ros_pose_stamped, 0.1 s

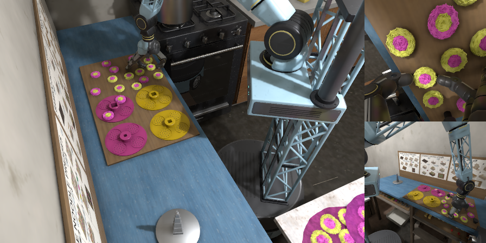R 657 -274 15, 2 0 -100, 99 11 2, 48, tips 0 -37 158, 30 123 158, 0 34 161, -30 121 160. Base. Camera 294 915 947, 11 -66 -75, -99 -15 -1
pose: {position: {x: 0.6572, y: -0.2737, z: 0.0146}, orientation: {x: 0.668, y: 0.744, z: 0.005, w: 0.007}}
gripper: {position: 0.0485}
thumb: {thumb_x: 0.0000, thumb_y: -0.0373, thumb_z: 0.1583}
index: {index_x: 0.0303, index_y: 0.1234, index_z: 0.1580}
middle: {middle_x: 0.0000, middle_y: 0.0344, middle_z: 0.1606}
ring: {ring_x: -0.0303, ring_y: 0.1212, ring_z: 0.1602}
base: {forward: 0.0000, left: 0.0000, turn_left: 0.000}

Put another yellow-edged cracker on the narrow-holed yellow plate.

pose: {position: {x: 0.6573, y: -0.2737, z: 0.0115}, orientation: {x: 0.668, y: 0.744, z: 0.006, w: 0.009}}
gripper: {position: 0.0450}
thumb: {thumb_x: 0.0000, thumb_y: -0.0363, thumb_z: 0.1603}
index: {index_x: 0.0303, index_y: 0.1164, index_z: 0.1640}
middle: {middle_x: 0.0000, middle_y: 0.0304, middle_z: 0.1596}
ring: {ring_x: -0.0303, ring_y: 0.1200, ring_z: 0.1605}
